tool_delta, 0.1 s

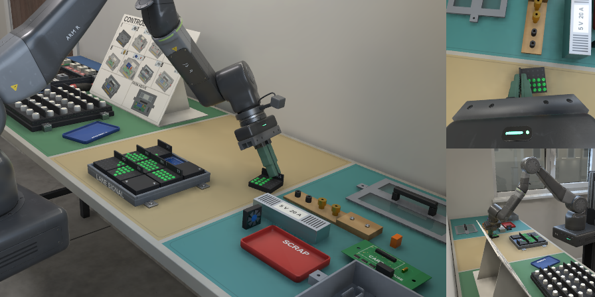R 138 478 1046, 41 86 -31, -59 0 -81, 3. Base. Camera 1327, 2 38 93, 100 -5 0

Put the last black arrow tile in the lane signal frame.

R506500491500500500497 B500500500
